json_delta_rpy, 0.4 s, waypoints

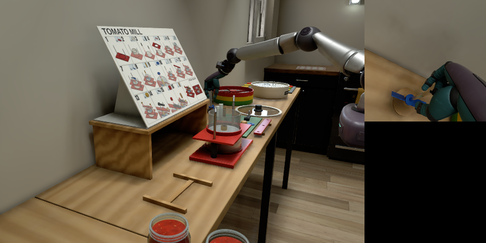R 752 -299 87, 0 0 -100, 99 -16 0, 13, tips 15 27 125, 16 66 126, 6 43 75, -10 40 66, -22 38 59. Base. Camera 195 1102 395, 44 -85 -29, -89 -46 0

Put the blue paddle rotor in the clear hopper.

{"arm": {"position": {"x": 0.1, "y": 0.0, "z": -3.9}, "grip": 0.08, "thumb": {"thumb_x": 0.0, "thumb_y": 6.0, "thumb_z": 0.0}, "index": {"index_x": 0.0, "index_y": -6.0, "index_z": 0.0}, "middle": {"middle_x": -0.1, "middle_y": 0.1, "middle_z": 0.2}, "little": {"little_x": 0.3, "little_y": 0.0, "little_z": 0.1}}, "base": {"forward": 0.0, "left": 0.2, "turn_left": 0.0}}
